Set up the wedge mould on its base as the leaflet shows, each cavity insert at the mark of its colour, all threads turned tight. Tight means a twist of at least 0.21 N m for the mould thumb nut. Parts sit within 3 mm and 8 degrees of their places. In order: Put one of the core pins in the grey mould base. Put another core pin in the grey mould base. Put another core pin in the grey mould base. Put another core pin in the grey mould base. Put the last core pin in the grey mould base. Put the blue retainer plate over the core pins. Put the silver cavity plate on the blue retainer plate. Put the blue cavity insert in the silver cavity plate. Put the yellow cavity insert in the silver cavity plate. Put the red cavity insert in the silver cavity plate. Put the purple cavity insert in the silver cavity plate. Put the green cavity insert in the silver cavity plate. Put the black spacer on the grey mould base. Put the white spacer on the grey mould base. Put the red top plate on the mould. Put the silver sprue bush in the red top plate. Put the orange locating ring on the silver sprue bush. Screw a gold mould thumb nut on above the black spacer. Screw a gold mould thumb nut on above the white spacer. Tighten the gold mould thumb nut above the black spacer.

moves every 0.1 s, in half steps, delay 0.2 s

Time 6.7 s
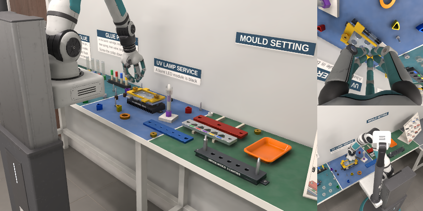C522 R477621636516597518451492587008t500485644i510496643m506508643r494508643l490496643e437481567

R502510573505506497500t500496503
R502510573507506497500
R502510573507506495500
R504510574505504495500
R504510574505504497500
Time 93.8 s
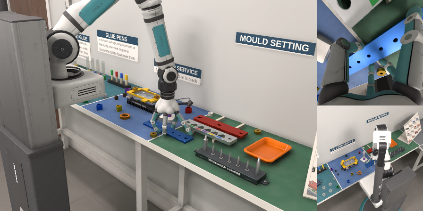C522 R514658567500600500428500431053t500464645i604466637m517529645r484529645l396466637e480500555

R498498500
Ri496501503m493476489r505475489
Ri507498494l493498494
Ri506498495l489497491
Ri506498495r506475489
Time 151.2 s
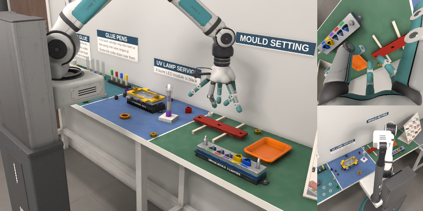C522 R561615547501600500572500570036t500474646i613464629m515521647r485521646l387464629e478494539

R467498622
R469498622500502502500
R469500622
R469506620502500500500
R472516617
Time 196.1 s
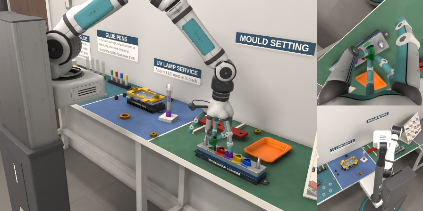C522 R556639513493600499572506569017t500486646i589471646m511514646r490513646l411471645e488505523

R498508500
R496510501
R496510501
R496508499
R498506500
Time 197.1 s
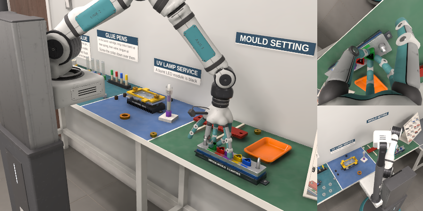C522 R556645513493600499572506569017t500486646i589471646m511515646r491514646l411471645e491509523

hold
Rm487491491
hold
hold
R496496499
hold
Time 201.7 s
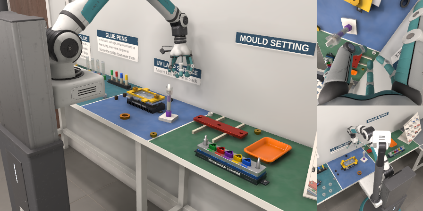C522 R533617633509598482598494518035t500475646i613463629m515521646r485521647l387463629e467504582

R500610500498508498500
R500598498500506498500
R499572496
R501536496
hold
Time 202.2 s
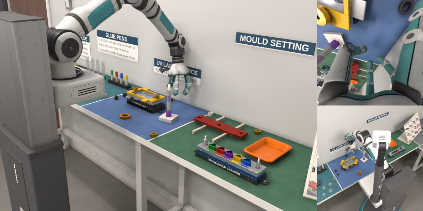C522 R533641635509597479599493511035t500475646i613463629m515521646r485521647l387463629e472517590

hold
R498498498
hold
R501498496
hold
R501498496
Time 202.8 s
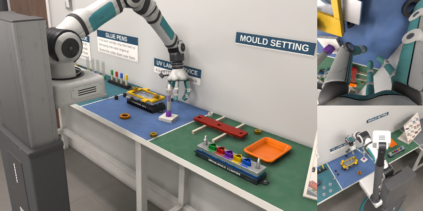C522 R533646635509597479599493511035t500475646i613463629m515521646r485521647l387463629e473520591

hold
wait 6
R500512498
R502524498
R503522496
R501514496
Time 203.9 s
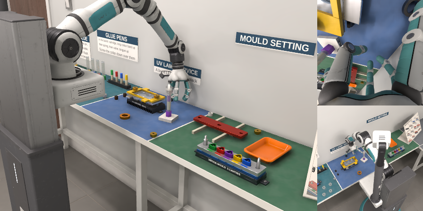C522 R533647635509597479599493511035t500475646i613463629m515521646r485521647l387463629e473521591

R500510498
R500508498
R500504498
hold
hold
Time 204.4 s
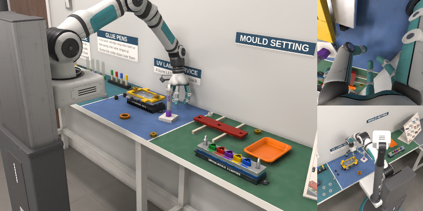C522 R533652635509597479599493511035t500475646i613463629m515521646r485521647l387463629e475524592

R501498492
R504498489
R505498485
R507498483
R507498481
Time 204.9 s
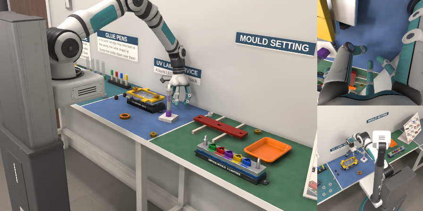C522 R534653634509597479599493511035t500475646i613463629m515521646r485521647l387463629e475524591

R508498477
R510498475
R510498475
R510498475
R511498473
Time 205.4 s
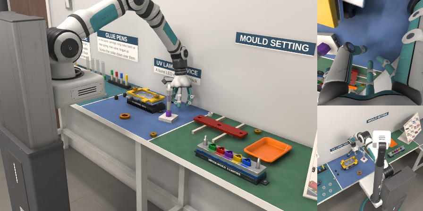C522 R537653628509597479599493511035t500475646i613463629m515521646r485521647l387463629e477522588

R511498473
R510498475
R510498475
R510498475
R510498475
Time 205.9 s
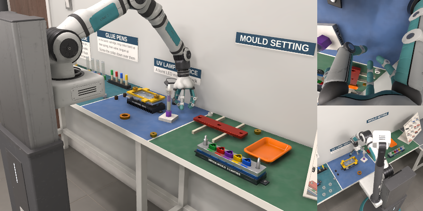C522 R540653621509597479599493511035t500475646i613463629m515521646r485521647l387463629e479521585

R510498475500502500500
R510498475
R510500477
R507500481
R505498483
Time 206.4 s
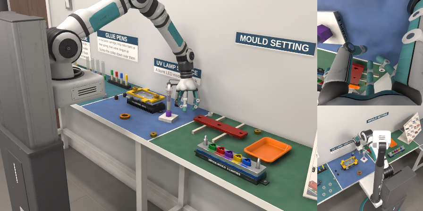C522 R543653615509597479599493510035t500475646i613463629m515521646r485521647l387463629e480520582

R505498485
R504498487
hold
hold
hold
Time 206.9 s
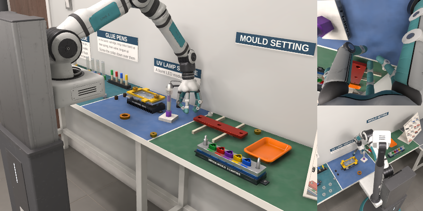C522 R544653612509597479599493510035t500475646i613463629m515521646r485521647l387463629e481519581

R500490498
R500480498
R500470498
R498466498
R498478498
hold
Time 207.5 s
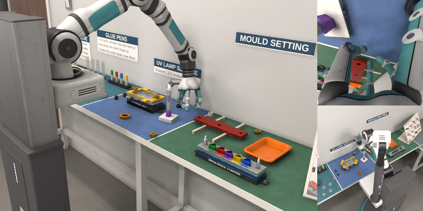C522 R544648612509597479599493510035t500475646i613463629m515521646r485521647l387463629e480516580

hold
hold
R489486518t500498500m501501500r499501500
R479476541502494500500t500497500m502502500r499502500
R472480558509474506500
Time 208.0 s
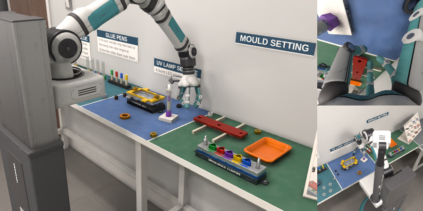C522 R544646612509597479599493510035t500475646i613463629m515521646r485521647l387463629e479515580

R468490568518452511500m501501500
R467496571524442516500
R470500568521444518500
R476510557514462513500
R480516543507482507500
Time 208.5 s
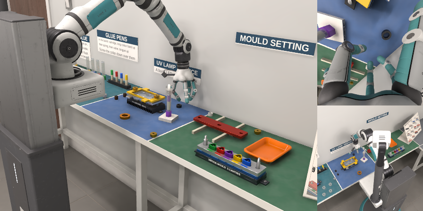C522 R536643631504600495590498544040t500472646i613463629m516522646r484523647l387463629e475514583

R488512522
R495502507502498500500
hold
hold
hold
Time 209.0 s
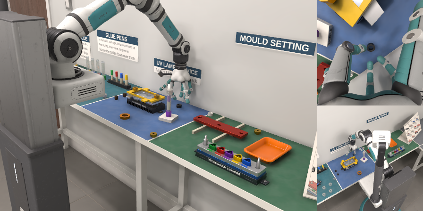C522 R532646639500600500583500556040t500472646i613463629m516522646r484523647l387463629e475517586

hold
hold
R500518500
R500536500
R498542500500502500500
R500534500
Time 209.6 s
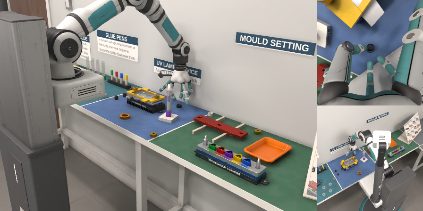C522 R532650639500600500583500556040t500472646i613463629m516522646r484523647l387463629e476520587

R500526498
R498516498
R498506498
hold
hold
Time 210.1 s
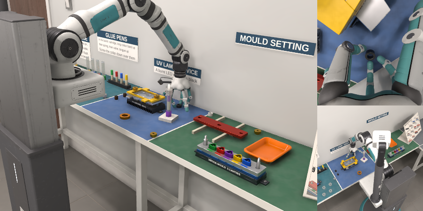C522 R532657640500600500583500555040t500472646i613463629m516522646r484523647l387463629e478524588

hold
hold
hold
R500496498
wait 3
Rt500503500m498498500r502496500
Rt500505500m497496500r503495500
hold
Rt500505500m497496500r504495499
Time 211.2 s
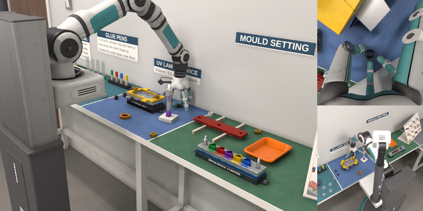C522 R532656640500600500584500555035t500475646i613463629m515521646r485520647l387463629e478524588

Rt500505500m497496500r504495499
Rt500505500m497496500
Rt500500499m497496500r500499500
Rt500504498i499500501m498497498r502497498l501500501
Rt500508495i496501503m496495496r504494496l503501503
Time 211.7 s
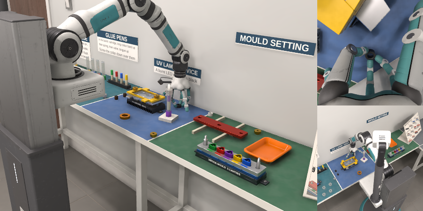C522 R532656640500600500584500555025t500479647i613463629m512517647r489516647l387463629e478524588

Rt500509496i493502507l506502505
Rl506502505
Rt500507497i494502505l506502505
R500488498i494502505l506502505
R500472498i494502505l506502504
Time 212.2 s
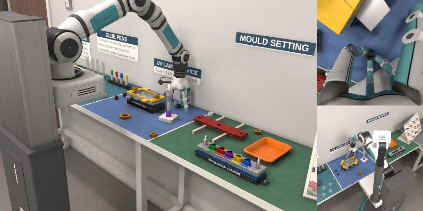C522 R532656640500600500584500555023t500480646i606465635m512517646r489515646l394465634e478524588

R501446496i494502504l506502504
R499418496500498500500l506502504
R500394498l507502504
R500380498500498500500i496502502l507502504
R501380496t500508496i495502503m497494497r504495497l507502504
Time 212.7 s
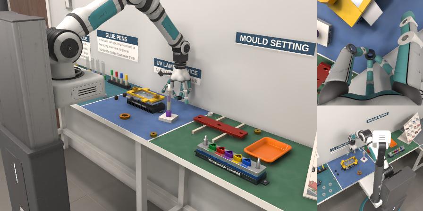C522 R532639640500600500583500556023t500480646i598468641m512516646r489515646l403468641e474513584

R500392490498496502500t500509495i495502503m496493496r505494496l505502503
R503414468t500510495i495501502m495493496r506493496l504502502
R509432439500498500500
R514450407500496500500i497501501r505493496
R516470383500496500500i498501501
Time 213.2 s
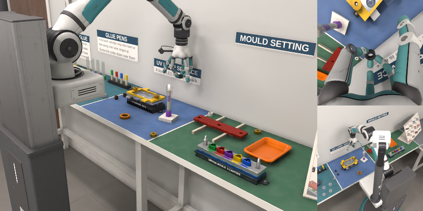C522 R533613633500600500582500558023t500480646i591470644m512516646r489515646l411471645e467498575

R518486373500496500500
R518494371500496500500
R518498369498496502500
R518500369498496502500
R518500371498496500500
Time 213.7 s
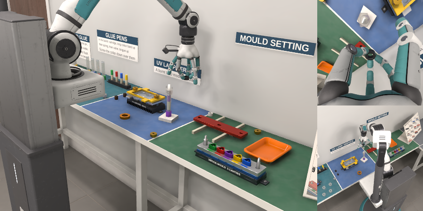C522 R538609599500600500579500561023t500480646i589471645m512516646r489515646l411471645e464488558

R518498371498496500500
R516498371500494500500
R516498371
R516498371498496500500
R518498371498496500500
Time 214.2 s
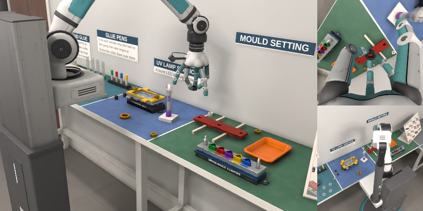C522 R543609563500600501576500565023t500480646i589471645m512516646r489515646l411471645e464485544

R518502371498496500500
R518510373498496500500
R516524385
R512542405498498500500
R507562434498498500500
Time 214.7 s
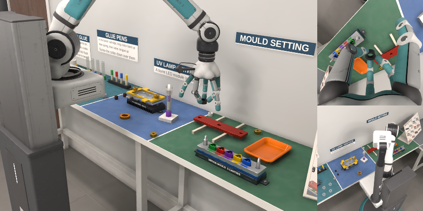C522 R548612529500600501574500567023t500480646i589471645m512516646r489515646l411471645e468486531

R503580468498498498500
R500582490498498498500
R496570499
R498548500
R498520502
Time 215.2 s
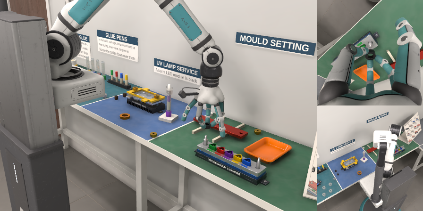C522 R550630520500600500573500569023t500480646i589471645m512516646r489515646l411471645e477494527

R498500502500500500500
R496496499
hold
R498500502
R498504502
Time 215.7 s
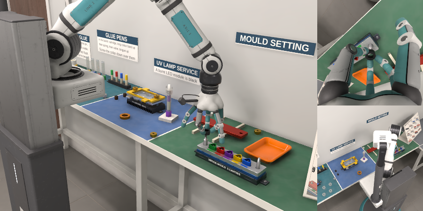C522 R549634520500600500573500569023t500480646i589471645m512516646r489515646l411471645e481497527

R498508502
R498510502
R498508502
R498508500
R498508500
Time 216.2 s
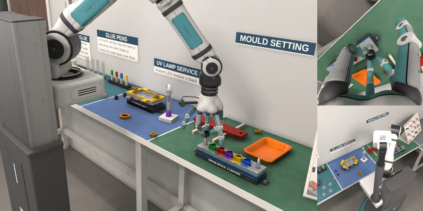C522 R549637520500600500573500569023t500480646i589471645m512516646r489515646l411471645e482498527

R498508500
R498508500
R496508499
R496508499
R498508500
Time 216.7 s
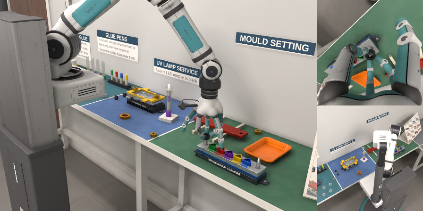C522 R549640520500600500573500569023t500480646i589471645m512516646r489515646l411471645e483500527

R498508500
R498508500
R498508500
R498508500
R498508500
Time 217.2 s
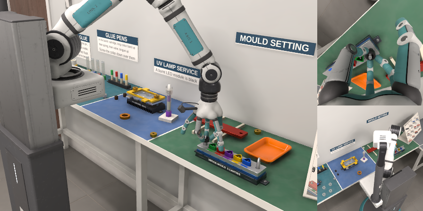C522 R549642520500600500573500569023t500480646i589471645m512516646r489515646l411471645e485501526

R498508500
R498508500
R498508500
R498506502
hold
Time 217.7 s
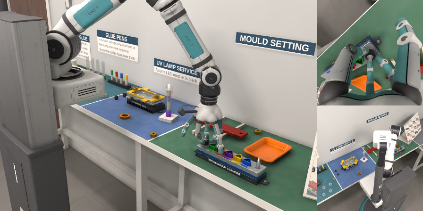C522 R549645520500600500573500569023t500480646i589471645m512516646r489515646l411471645e486503526

hold
Rt500508497m496494497r504494497
Rt500503499m498498499r502498499
Rt500500499m500501500r500501500
Rt500500499
Rt500499500m501501500r500501500
Rt500499500r499501500
Rt500497500m502502500r498502500
Rt500495500i507498497m503504500r496505500l493498497
Ri513496492l485495491
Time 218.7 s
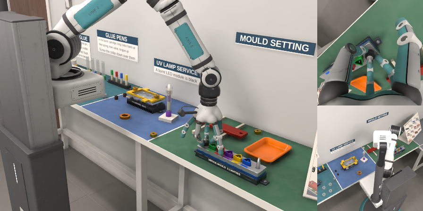C522 R549646520500600500573500569028t500477646i589471645m513518646r487517646l411471645e487503526

Ri516495490l484495491
Ri514495490l486495490
R497486506i512496491m501501500l490496492
R495474517500498500500l493498494
R494474548502490500500i505499496
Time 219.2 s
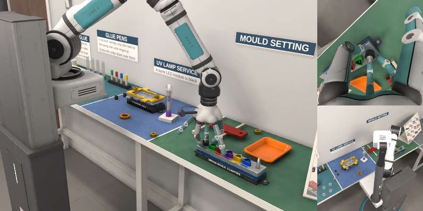C522 R549645521500600500573500569037t500473646i608465633m515521646r484521646l392465633e486502527

R490482580504480503500i502499498l498499498
R486488605507464505500l499499499
R486492617511446508500
R487496624512436510500i501500499
R487498624512430512500
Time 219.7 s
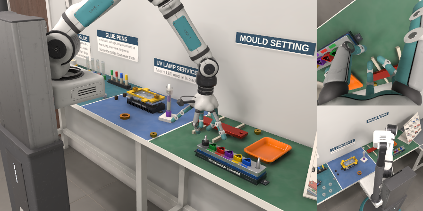C522 R547641540497600503556499583038t500473646i612463630m516522646r484522646l387463629e484500534

R487498624510426514500
R487500624509426516500
R487500624507428517500
R489500624504432515500
R487500622502440513500
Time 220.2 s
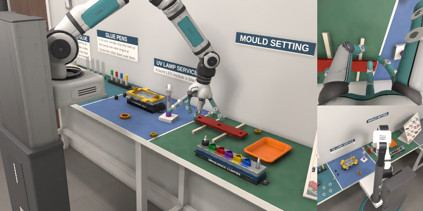C522 R543641578478597503485494599038t500473646i613463629m516522646r484522646l387463629e488508554

R486504615500450512500
R489510589501468508500
R492516559
R497510528502498500500
R499502508
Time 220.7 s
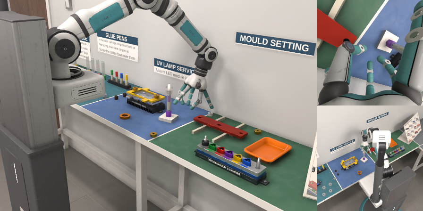C522 R540643605470595493449491586038t500473646i613463629m516522646r484522646l387463629e489520571

hold
hold
hold
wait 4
R500514498
R501528496
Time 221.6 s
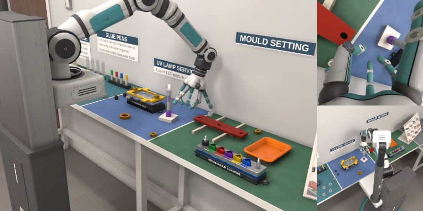C522 R540644606470595493449490585038t500473646i613463629m516522646r484522646l387463629e489521572

R501526496498500500500
R500514498
R498510500
R498510498
R498506498
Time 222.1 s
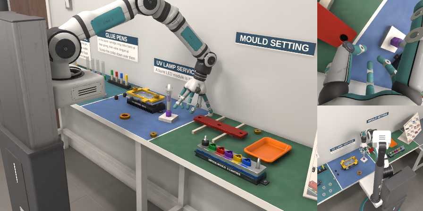C522 R541649606470595492449491586038t500473646i613463629m516522646r484522646l387463629e490525572

Rl499500499
Rl499500499
R498500498500500500500
hold
hold
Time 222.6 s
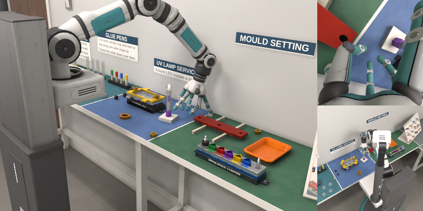C522 R541650606470595492449491586038t500473646i613463629m516522646r484522646l387463629e490526573

hold
R498500500
hold
Rl500500499
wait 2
R498500498
hold
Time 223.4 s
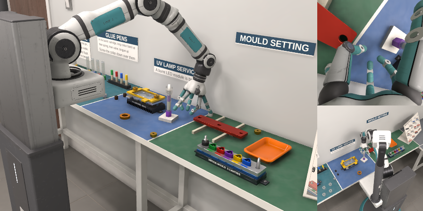C522 R541650606471595492449491586038t500473646i613463629m516522646r484522646l388464630e490525573

hold
R494502497l498500497
R489502496l498500497
R484500497l498500497
R484500497l498499496
R480500497l497499495
